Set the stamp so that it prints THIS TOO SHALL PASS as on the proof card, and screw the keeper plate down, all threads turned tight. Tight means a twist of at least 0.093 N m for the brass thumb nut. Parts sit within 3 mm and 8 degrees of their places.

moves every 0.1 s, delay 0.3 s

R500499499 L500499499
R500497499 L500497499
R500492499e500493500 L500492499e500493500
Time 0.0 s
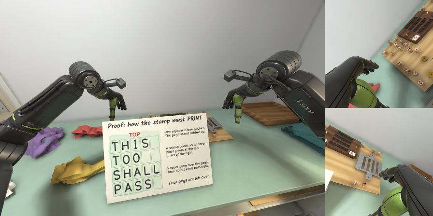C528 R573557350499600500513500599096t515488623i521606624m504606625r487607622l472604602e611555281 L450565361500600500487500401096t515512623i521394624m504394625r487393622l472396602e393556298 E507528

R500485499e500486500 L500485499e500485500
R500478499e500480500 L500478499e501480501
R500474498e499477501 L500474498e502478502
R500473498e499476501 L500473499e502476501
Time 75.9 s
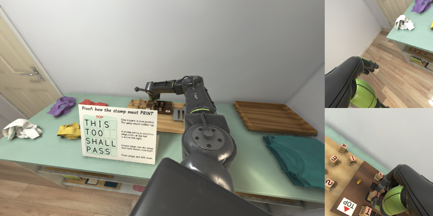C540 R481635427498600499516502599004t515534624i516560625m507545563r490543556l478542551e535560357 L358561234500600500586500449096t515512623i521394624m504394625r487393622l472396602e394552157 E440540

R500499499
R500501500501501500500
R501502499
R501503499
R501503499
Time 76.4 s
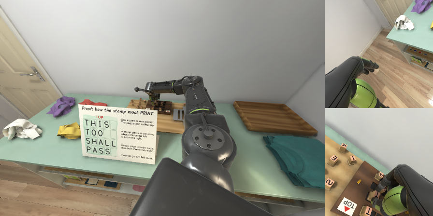C540 R481635427498600499516501599004t515534624i516560625m507545563r490543556l478542551e535560357 L358561234500600500586500449096t515512623i521394624m504394625r487393622l472396602e394552157 E440540

R500503498
R500503498
R500503499
R500502499
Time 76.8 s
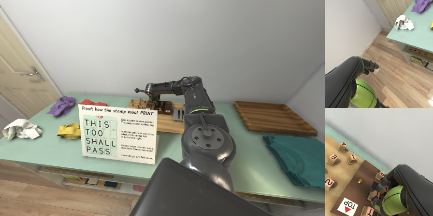C540 R481637427498600499517501599004t515534624i516560625m507545563r490543556l478542551e534561357 L358561234500600500586500449096t515512623i521394624m504394625r487393622l472396602e394552157 E440540

hold
hold
Rt501505499i501495499
Rt500499500i500499500
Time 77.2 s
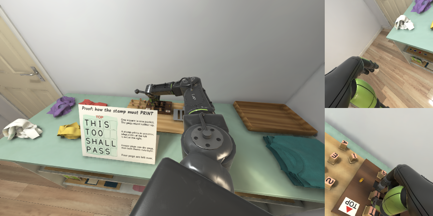C540 R481639427498600500517501599004t515534624i516560625m507545563r490543556l478542551e534562357 L358561234500600500586500449096t515512623i521394624m504394625r487393622l472396602e394552157 E440540

R501498499t500498500i500502500
Rt500497500i500503500
hold
hold
Ri499502500m500499505r500500503l501498502
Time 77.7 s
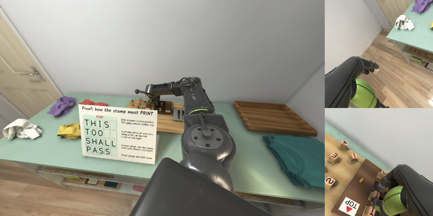C540 R481639427498600500517501599007t515531624i516561625m507545563r490543556l478542551e534562357 L358561234500600500586500449096t515512623i521394624m504394625r487393622l472396602e394552157 E440540

Rt500499500m500499504r500499504l501497503
Rm499499508r500498507l500498506
R500499500m499500504l500499505
Rm500501504r500499505l500500503
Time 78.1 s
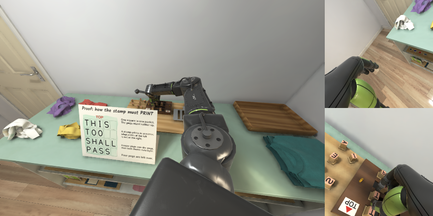C540 R481639427498600499517501599009t515530624i516564625m507545564r490543556l478541552e534562357 L358561234500600500586500449096t515512623i521394624m504394625r487393622l472396602e394552157 E440540

R500498499m500500502r500500502l501500502
R500493498m500499503r500500502
R501484499m500499503l500500502
R510481500500502500500t500499501m500500502
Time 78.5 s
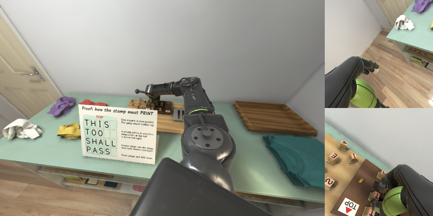C540 R481639427498600499517501599010t515529624i515565626m506544570r490541564l478539558e533562357 L358561234500600500586500449096t515512623i521394624m504394625r487393622l472396602e394552157 E440540

R525485500500506500500
R537490502500508500500
R547495504500510500500
R551498505500511500500
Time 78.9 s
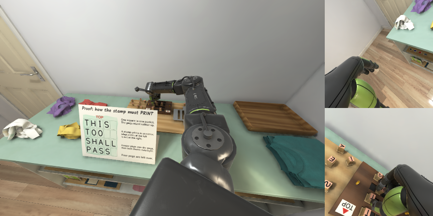C540 R483634428498600499518501598010t515529624i515565626m507543573r490541565l479539559e536560357 L358561234500600500586500449096t515512623i521394624m504394625r487393622l472396602e394552157 E440540

R551499505500511500500
R551498505500511500500
R551498504500511499500
R551498505500511499500
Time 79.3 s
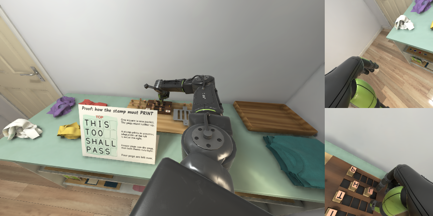C540 R505632430498600500534501594011t515528625i515565626m507543574r490541566l478539560e549558354 L358561234500600500586500449096t515512623i521394624m504394625r487393622l472396602e394552157 E440540

R551498505500511500500
R551497505500511500500
R551497505500511500500
R550498504500510500500
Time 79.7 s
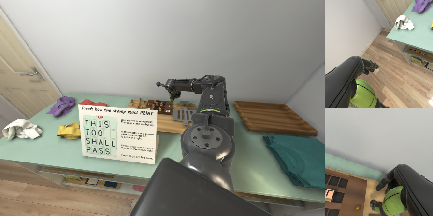C540 R524632432498600500548501588011t515528625i515565626m507543574r490541566l478539560e556557351 L358561234500600500586500449096t515512623i521394624m504394625r487393622l472396602e394552157 E440540

R547498504500510500500
R541500503500509499500
R532504502500507499500
R521507501500504500500
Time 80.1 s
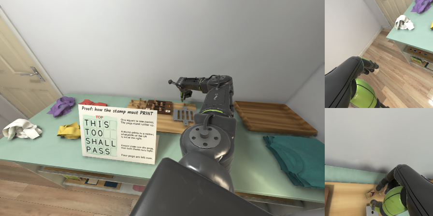C540 R547632435497600500562502579011t515528625i515565626m507543574r490541566l478539560e561556349 L358561234500600500586500449096t515512623i521394624m504394625r487393622l472396602e393552157 E440540

R509509500501502500500
R502508499
hold
hold
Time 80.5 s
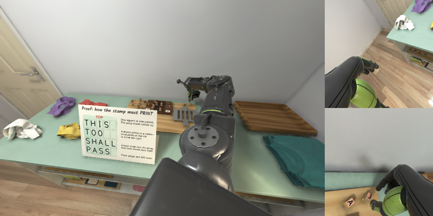C540 R561635437498600500570502571011t515528625i515565626m507543574r490541566l478539560e560557349 L357561234500600500586500449096t515512623i521394624m504394625r487393622l472396602e393552157 E440540

hold
R500502499500499500500t500498500i500501500
R499507500
R499511501500499500500
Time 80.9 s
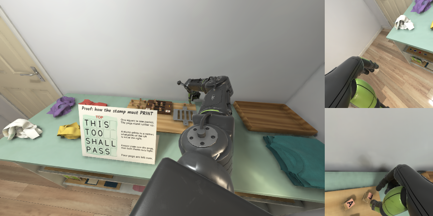C540 R561637437498600500570501571011t515528625i515565626m507543574r490541566l478539560e559557349 L358561234500600500586500449096t515512623i521394624m504394625r487393622l472396602e393552157 E440540

R500511500i500501500
R500509499
R500506498
R501503498
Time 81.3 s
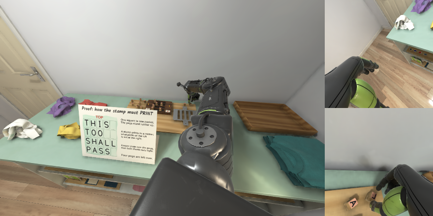C540 R561641437498600500569501572013t515527625i515566626m506543574r490541566l478539560e557559350 L358561234500600500586500449096t515512623i521394624m504394625r487393622l472396602e393552157 E440540

hold
hold
hold
Rt500507500i500495500
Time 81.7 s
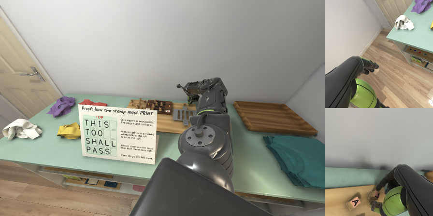C540 R561644437498600500569501572013t515527625i515567626m506543574r490541566l478539560e555560351 L358561234500600500586500449096t515512623i521394624m504394625r487393622l472396602e393552157 E440540

hold
Rt500507500i500494500
Rt500506500i500494500
Rt500502499i500498499
Rt501506498i501494498l501500499
Rt501510496i501490496m500500497r500500497l501500497
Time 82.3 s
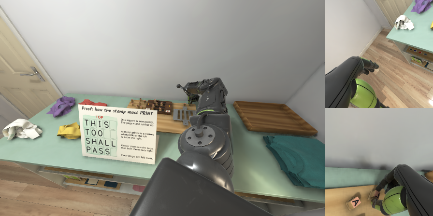C540 R561644437498600500569501572005t515533625i515562626m506543574r490541566l478539560e555560351 L358561234500600500586500449096t515512623i521394624m504394625r487393622l472396602e393552157 E440540

Rt501513496i502489496
R500493499m500500497l501500497
R500485498i502489497m500500497r499500497l501500497
R497477496500501501500m500500497
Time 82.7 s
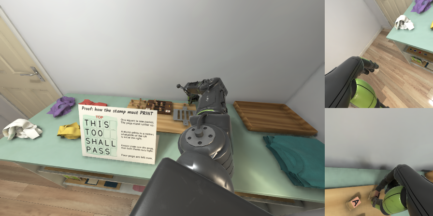C540 R561644437498600500569501572003t515534625i515561625m506544573r491541565l479539559e555560351 L358561234500600500586500449096t515512623i521394624m504394625r487393622l472396602e393552157 E440540

R492471494500503501500m500500497r500500497l500500498
R483471490500506500500m500500497r500501497l500500498
R472476485500509499500
R465484481500512500500t502512496m500500497r500501497l500501498
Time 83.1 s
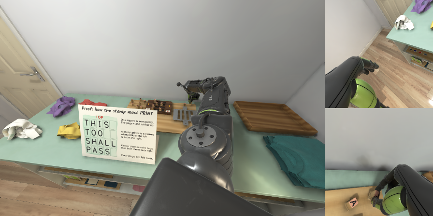C540 R560638437498600500570502572002t515535624i516561625m507544569r490540561l479539555e558558350 L358561234500600500586500449096t515512623i521394624m504394625r487393622l472396602e394552157 E440540

R461492479500514500500
R459497478500514500500m500500497r500501498
R459499478500514500500
R459499478499514500500m500501498r499501499l500501499
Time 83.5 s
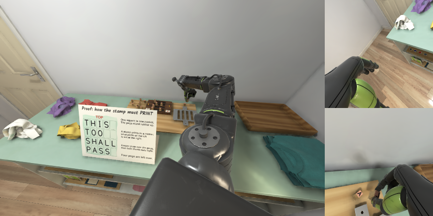C540 R549628431498600500578502562002t515535624i516561626m507544566r490541558l479539553e561556349 L357561234500600500586500449096t515512623i521394624m504394625r487393622l472396602e393552158 E440540

R459499478499514500500
R459500478499514500500
R459500477500514500500
R459499477500514500500e470502509
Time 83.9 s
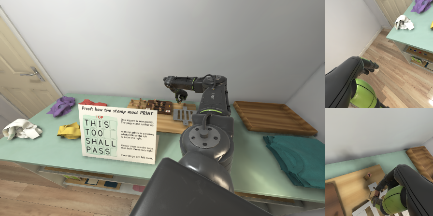C540 R531628422498600501590501544002t515535624i516561626m507544563r490542556l479540551e554558352 L358561234500600500586500449096t515512623i521394624m504394625r487393622l472396602e394552157 E440540

R460499478499513500500e469503507
R460498479499513500500e467506506
R461499478499514500500e467507504
R460501478500514500500e465507503
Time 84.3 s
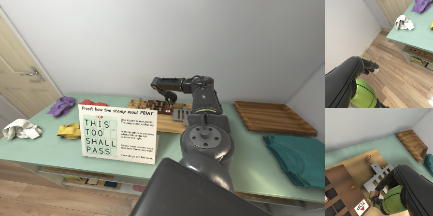C540 R513628413498600500597501523003t515535624i516561626m507545562r490542556l478541551e543560356 L358561234500600500586500449096t515512623i521394624m504394625r487393622l472396602e394552157 E440540

R462506478500513500500e464508502
R465511480500512500500
R470518483499511500500
R478523487499508501500
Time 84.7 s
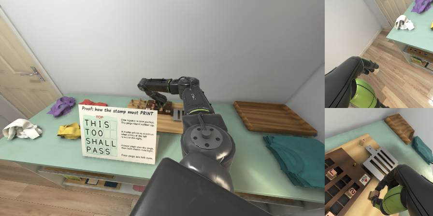C540 R496628404499600500600501503003t515535624i516561626m507545562r490542556l478541551e529562358 L358561234500600500586500449096t515512623i521394624m504394625r487393622l472396602e394552157 E440540

R488523492500504501500
R495519496
R499515498
R501508499t502511497i501488496r500501500l500501500
